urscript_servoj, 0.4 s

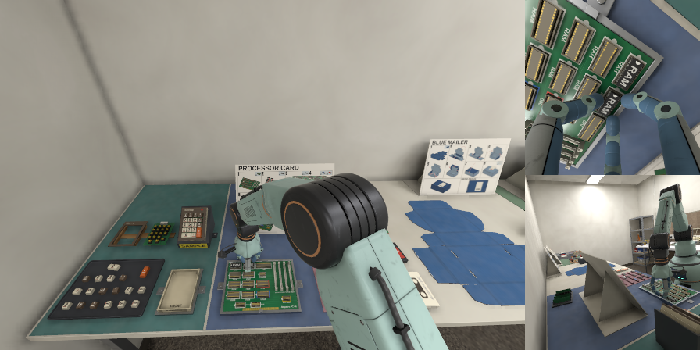R joints -26 37 90 -5 45 29, 473 243 29, -1 0 -100, 100 1 -1, 26, tips 0 -22 147, 18 11 147, -18 11 146. Torso joints 246. Base. Camera 63 207 690, 83 -3 -56, -4 -100 0
servoj([-0.4528, 0.6511, 1.5745, -0.0916, 0.7799, 0.5038])
rq_move(208)
set_thumb([0.000, -0.022, 0.147])
set_index([0.018, 0.011, 0.147])
set_middle([-0.018, 0.011, 0.146])
set_torso([0.246])
set_base([0.000, 0.000, 0.0000])

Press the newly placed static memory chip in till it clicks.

servoj([-0.4536, 0.6391, 1.5740, -0.0906, 0.7922, 0.5031])
rq_move(204)
set_thumb([0.000, -0.023, 0.147])
set_index([0.019, 0.011, 0.147])
set_middle([-0.019, 0.012, 0.146])
